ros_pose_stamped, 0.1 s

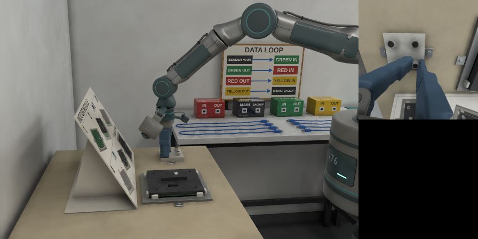R 665 -293 28, 0 0 -100, 30 95 0, 14. Base. Camera 822 932 498, -16 -95 -27, -99 16 2
pose: {position: {x: 0.6647, y: -0.2927, z: 0.0281}, orientation: {x: 0.152, y: 0.988, z: 0.000, w: 0.001}}
gripper: {position: 0.0143}
base: {forward: 0.0000, left: 0.0000, turn_left: 0.000}

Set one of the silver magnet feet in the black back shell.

pose: {position: {x: 0.6641, y: -0.2927, z: 0.0442}, orientation: {x: 0.148, y: 0.989, z: 0.000, w: 0.001}}
gripper: {position: 0.0109}
base: {forward: 0.0002, left: -0.0002, turn_left: 0.000}
